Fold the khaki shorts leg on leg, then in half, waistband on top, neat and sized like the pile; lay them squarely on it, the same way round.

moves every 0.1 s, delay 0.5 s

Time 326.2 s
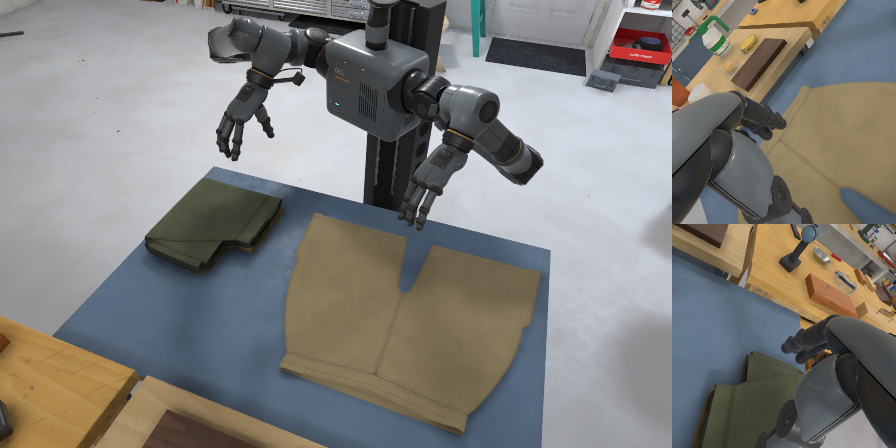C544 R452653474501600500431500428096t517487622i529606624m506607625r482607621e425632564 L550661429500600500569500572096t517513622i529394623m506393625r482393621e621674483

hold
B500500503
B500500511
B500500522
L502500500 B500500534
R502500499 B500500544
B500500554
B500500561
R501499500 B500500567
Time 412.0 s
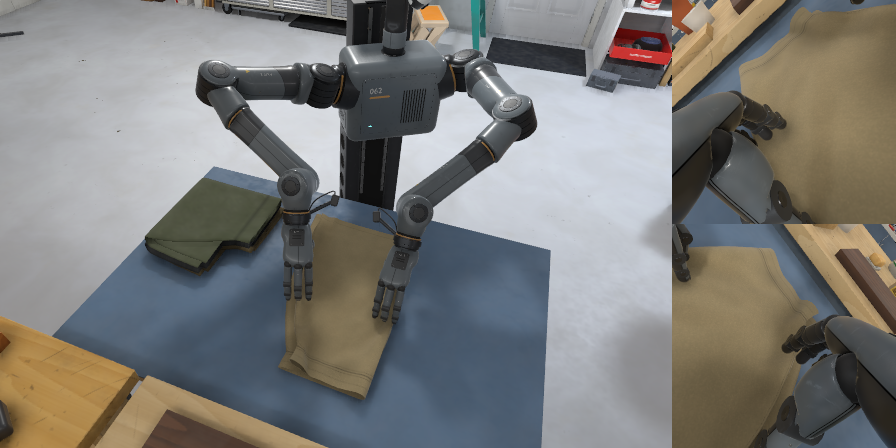C544 R484710422497600503493503400096t517487622i529606623m506607624r482607621e428633509 L535722413499600497536503593096t518509622i529394623m506393625r482393621e612645490

R502505511499510499500
R502504509499508500500
R501503505e501498498 Lt500499500
R501501501500501500500e501498499
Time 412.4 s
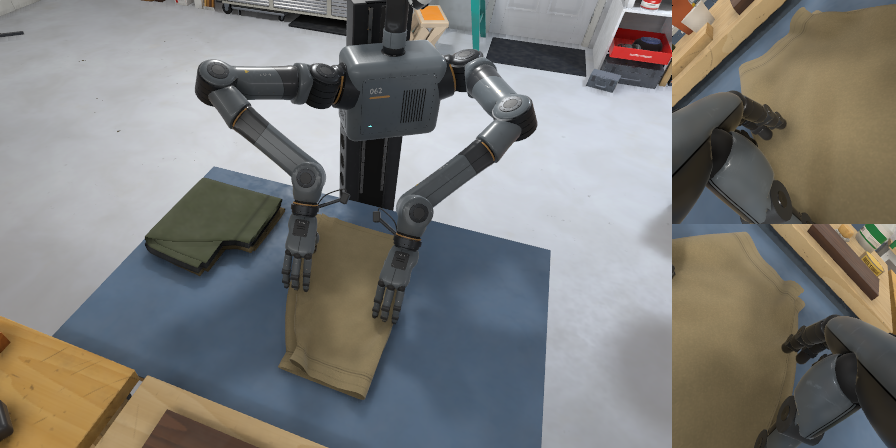C544 R485711428499600500475500403096t517487622i529606623m506607624r482607621e428633510 L535722413499600497536503593096t517509622i529394623m506393625r482393621e612645490

Re501497500
R500501500 Lm500500499
hold
hold
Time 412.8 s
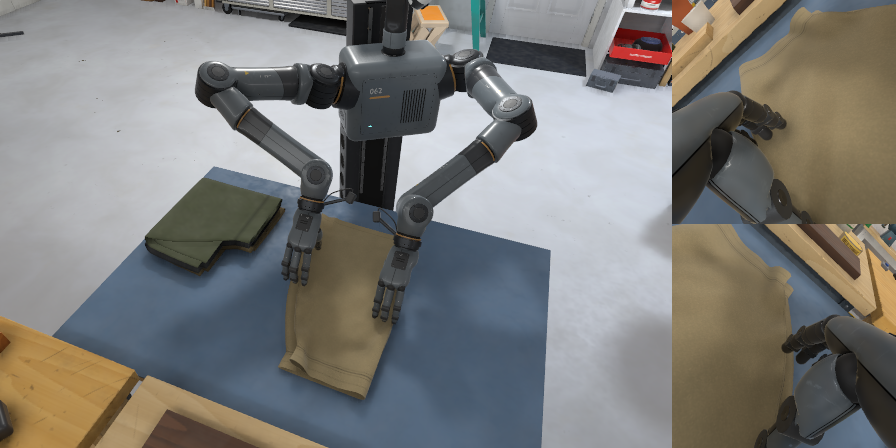C544 R486713432499600499464498407096t517487622i529606623m506607624r482607621e428634509 L535722413499600497536503593096t517509622i529394623m506393625r482393621e612645490

hold
Lm500501501
hold
Lt501499500
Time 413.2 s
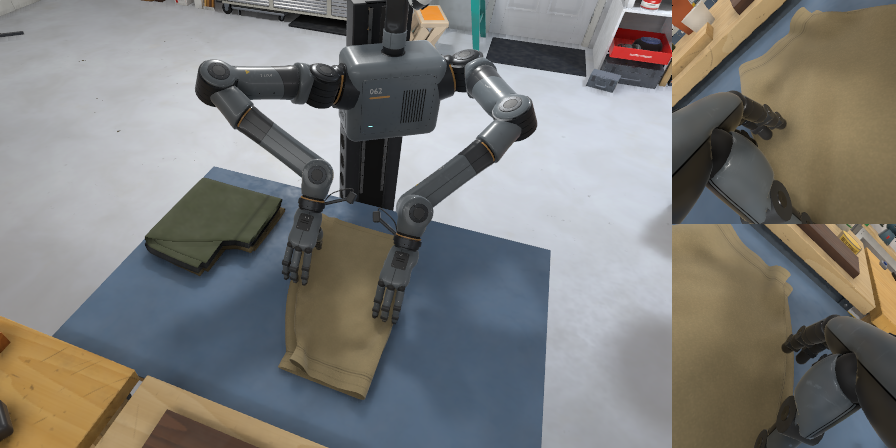C544 R486713432499600499464499407096t517487622i529606623m506607624r482607621e428633509 L535722413499600498536503593096t517509622i529394623m506393624r482393621e612646490

hold
hold
Lt501498501
hold
hold
hold
Lt500499500
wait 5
Lm500500501
hold
hold
hold
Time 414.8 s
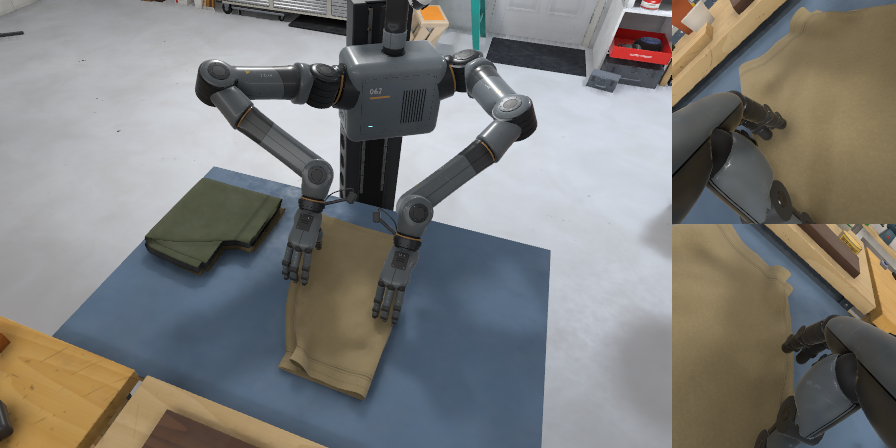C544 R486713432499600499464499407096t517487622i529606623m506607624r482607621e428633509 L535722413499600497536503593096t517509622i529394623m506393625r482393621e612645490

R500505499
R501510499
R501512499
R501512499500501500500 Lm500500499
R501511499
R502510499
R501507500
hold
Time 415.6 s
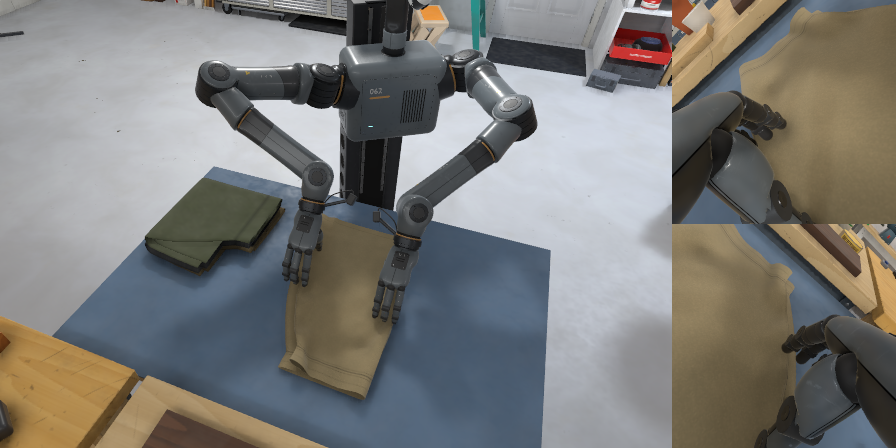C544 R487716432499600499464499407096t517487622i529606623m506607624r482607621e429634507 L535722413499600497536503593096t517509622i529394623m506393625r482393621e612646490

R500500499m500500501
hold
Lm500501501
hold
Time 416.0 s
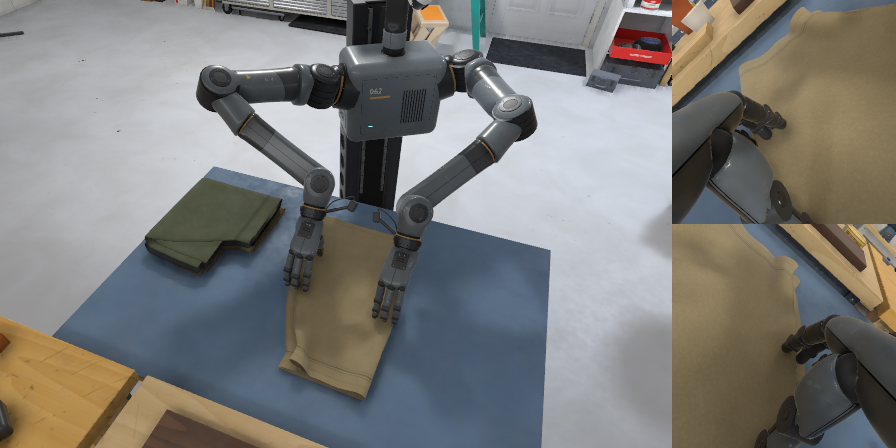C544 R487720432499600499463498407096t517487622i529606623m506607624r482607621e429635505 L535722413499600498536503593096t517509622i529394623m506393624r482393621e612645490

hold
R500502499
R500504499
R500505500
R500504500
R500504499
R500504499
R500505500
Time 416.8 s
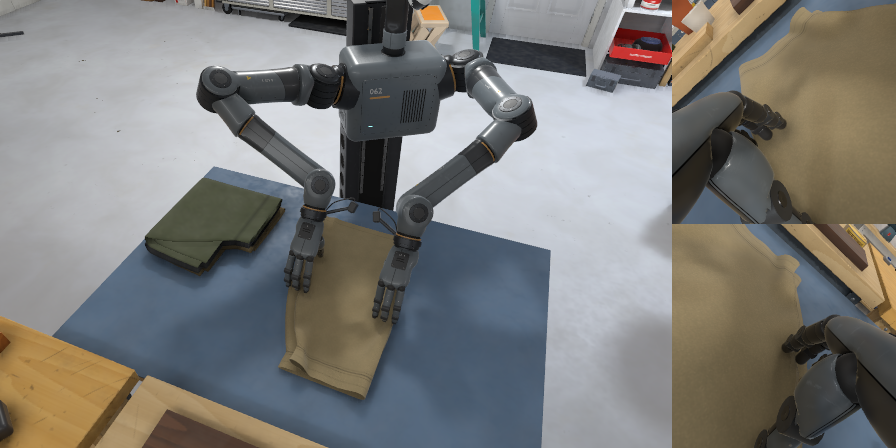C544 R487720432499600498463498407096t517487622i529606623m506607625r482607621e429636505 L535722413499600497536503593096t517509622i529394623m506393625r482393621e612646490

hold
hold
Rm500500499
hold
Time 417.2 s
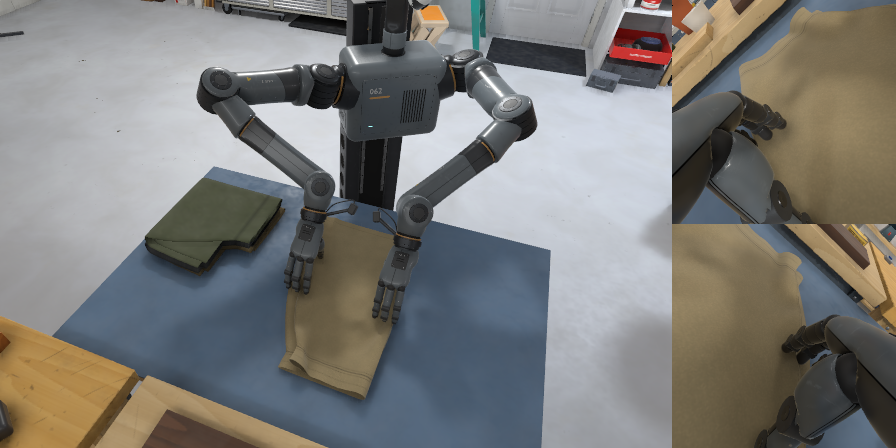C544 R487721432499600499463498407096t517487622i529606623m506607625r482607621e430636505 L535722413499600497536503593096t517509622i529394623m506393625r482393621e612645490

hold
R500504500
hold
Rt501500500i500499500m500500501
Ri500497501
Rt501499499i500496501
Rt501498499i499495502
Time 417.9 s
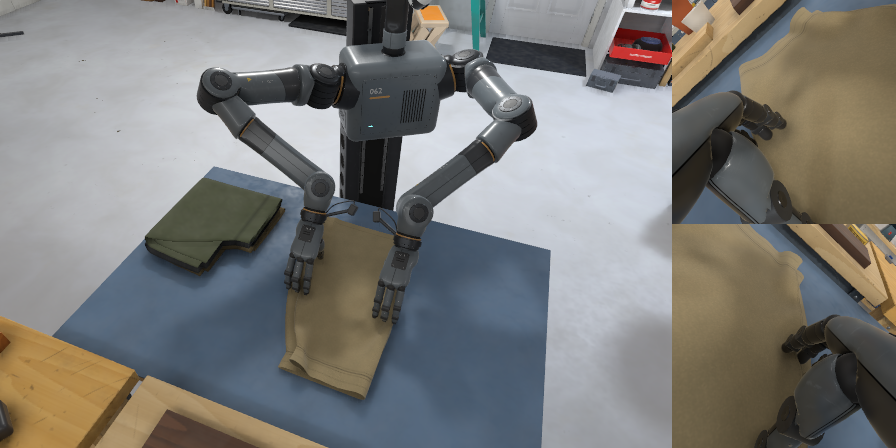C544 R487722432499600498463498407096t517487621i529605623m506607625r482607621e430636505 L535722413499600497536503593096t517509622i529394623m506393625r482393621e612646490

Rt500497498i499494501
Rt500504501i499491503m500498500r500497500 Lt500492503i500502501m500502500r500503500
R500505500t500512503i499488502m500492500r501492500 Lt499485502i499507501m500508500r501508500
Rt500517503i499486501m500488500r501488500 Lt499482502i499511501m500512500r501512500
Ri499489500m500488500r501489500 Lt500486500i499511500m500512500r501512500
Ri499491499m500488500r501489500 Lt501488500i499508499m500512500r501512500
R499505500i499489500m500488500r501489500 L500505499t501488500i499509499m500512500r501512500
Rt501503501i499488500m500488500r501489500 Lt501492500i499512500m500512500r501512500
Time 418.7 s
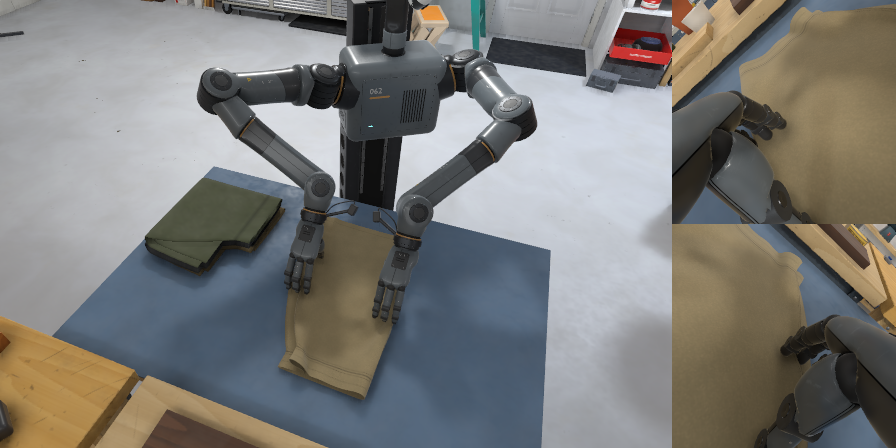C544 R487722432499600498463498407096t517486620i529601625m506606625r482605621e430636505 L535722413499600497536503593096t517508623i529395624m506394625r482395621e612645490

R498506499501500500500t501503501i500495500m500498500 Lt500492500i499512500m500512500r500505500
R498505499t501522502i499486499m500493499r501493500 Li499505500m500505500r500505500
Rt502540498i498478497m500490498 L500505499501500500500i500504500m500505500
Rt503546495i498476496m500488498 L501505499
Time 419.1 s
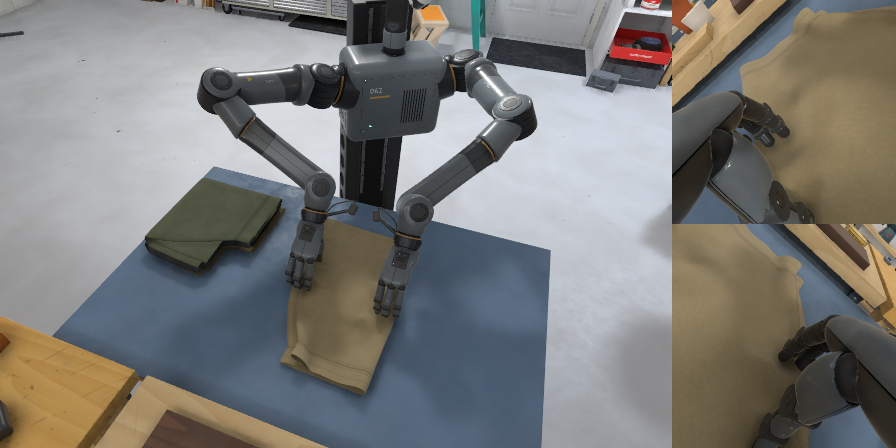C544 R487721432500600498464498407079t516495624i528590625m506591625r483591621e430636505 L535721414499600498536502593072t516496623i528408625m506407624r484410621e612645490

R498506499t503538492i499482496m500490498r500496500 Lt501495500i500503500m500502500r500503500
Rt503530487i498478494m500480497r501491500 Lt502479498i499511499m500506499r500505500
R499504500t501512494i499484497m500484499r501486499 Lt503467493i499518497m500510498
Rt500501499i499489499m500489500r501483499 Lt503471494m500510498r500505500
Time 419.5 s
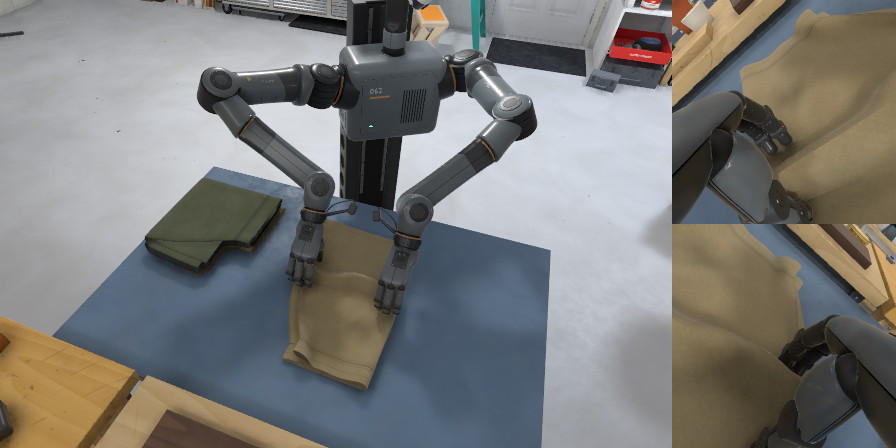C544 R487721432500600499464499407062t516502625i526579624m506582624r484580621e429636505 L535721414499600498536502593056t516491623i527419625m506418625r484419621e612645490

R500504501501500500500t500497501i499493500m500495501r501485500 Lt501486497m500508499r501508500
Rt500496501i500495500r501488500 Lt500501502i500504500m500505501r501509500
R499505501t500496501i500497500m500497500r501492500 Lt499506503i500502501r501508500
Rt500497501i500498500m500497500 L501504500t499507503i500500501r501506500
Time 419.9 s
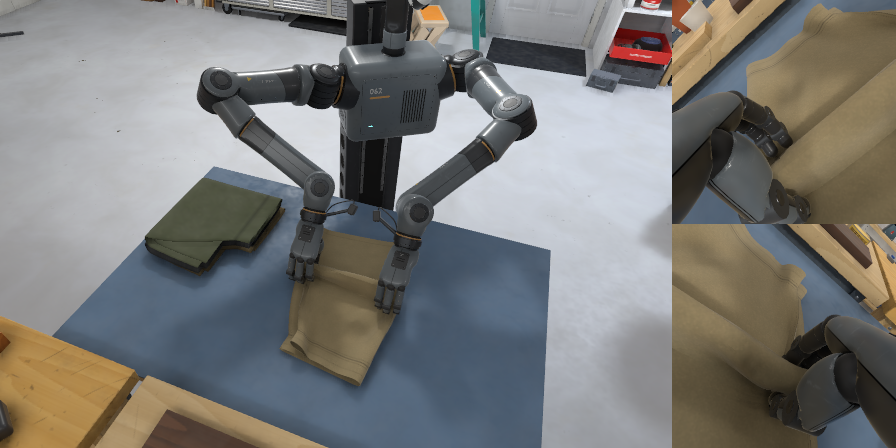C544 R487721431500600499464499407006t518538620i525558622m506562622r485570621e430636505 L535722413499600499536502593031t517474622i526429624m506424624r485424621e612645490

Rt500497502i500499501r500497499 L501505500i500500501m500502501r501506500
Rm500499501 Lt499505501
Rt500498501r500497500 Lm500502500r500504500
Ri500498500m500498500r500497500 Lt500504501r500503499
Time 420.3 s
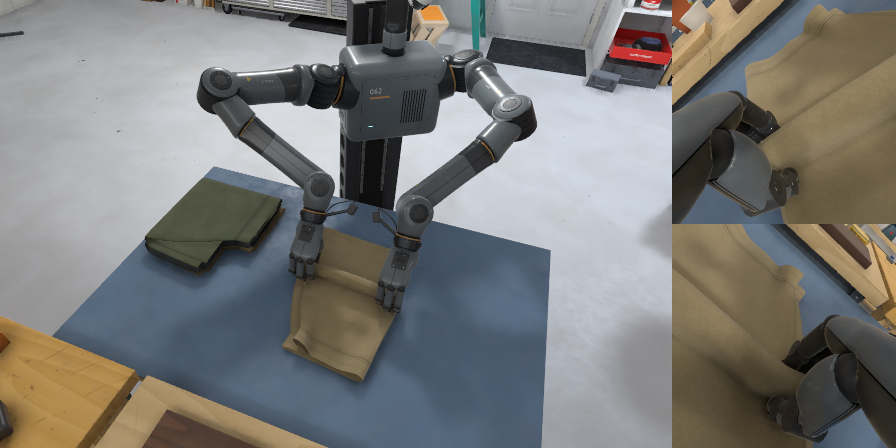C544 R487721431500600499464499407009t517531622i524555623m506558624r487555621e429636505 L534722413499600498536502593014t518464621i525436623m506431624r486432621e612645490

Rm500497500r500497500
Lt500504501
Rr500498500
Ri500498500r500498500
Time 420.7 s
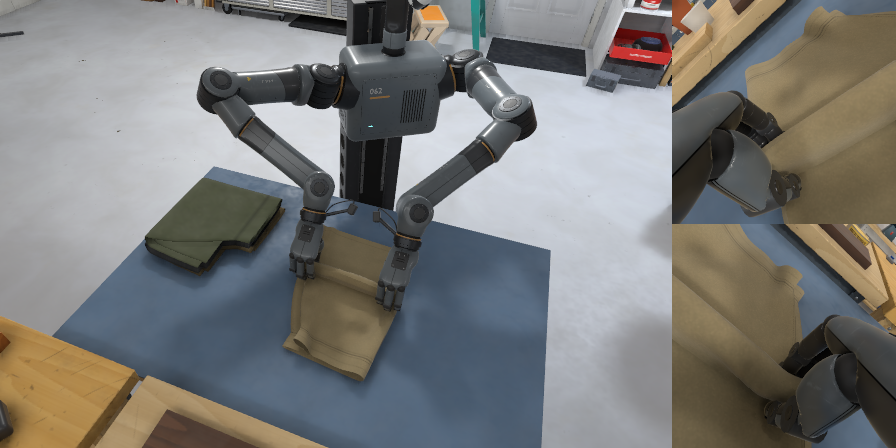C544 R487721431500600499464499407010t517529623i524555624m506557624r487552621e429636505 L534722413499600498536502593017t517468622i525437624m506433624r486437622e612645490

Rt500507499i500495499m500497499 Lt500497500i500502500m500502500
R500505501t501520495i499488496m500493497 Lt501484496i499509498m500506499
Rt503533487i498480491m500489495r500498499 Lt503471488i499517494m500510497r500502500
R499505501t505538481i498477488m500487493 L501505500t504467484i498519492m500512496r500503500
Rt505538481i498476488m500487493 Li499518492m500511496r500504500
R499505500t505537482m500486493 Lt505471485m500511496
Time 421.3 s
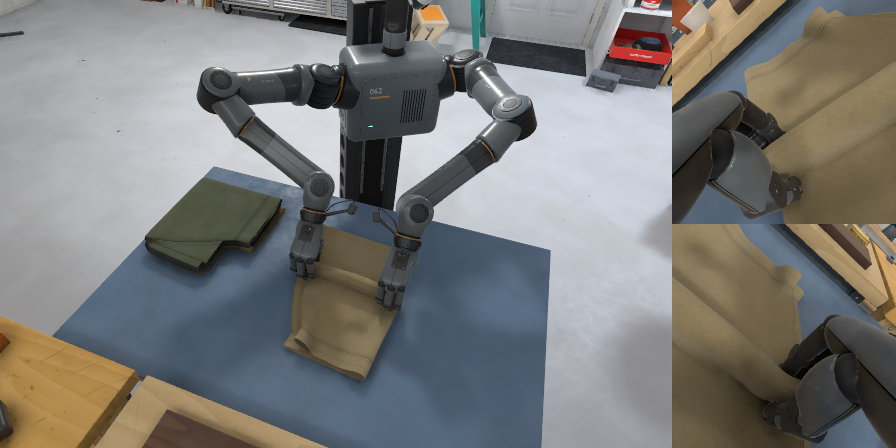C544 R487721431500600499464499407009t517528623i524553624m506555625r487549622e429636505 L535722413499600498536502593017t517469622i525437624m506434624r486438621e612645490

Rt505537482i498475488 Lt505470485i498519492m500511496r500504500
R499505500t505538481i498475487m500485493 L501504499i498520492m500511496r500504500
Rt506539481i498474487m500485493 Lm500511496
R499504501 Lt505469484i498521491m500512495r500504499
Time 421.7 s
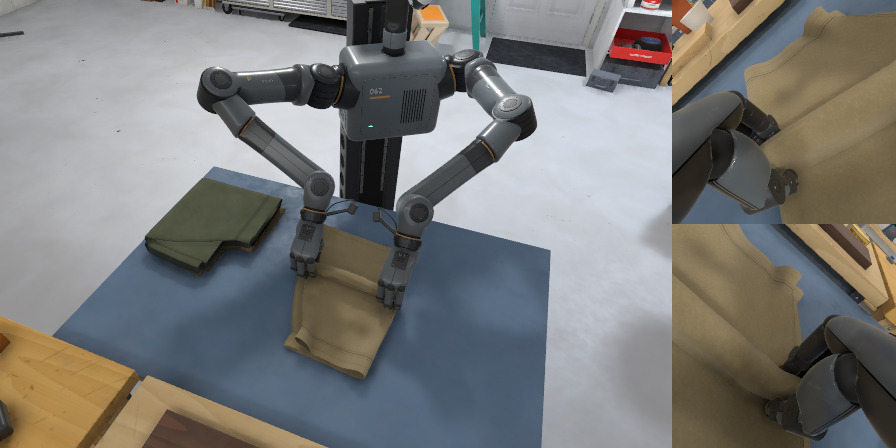C544 R487721432500600499464499407004t517532623i524551625m506553625r487549621e429636505 L535722413499600498536502593005t517462621i525441623m506438623r486440621e612645490

Rt506540481 Li498521491r500504499
Rt506541480m500485492 Lt505468483m500512495
Ri498475486 Li498522490r500504499
Lm500512495
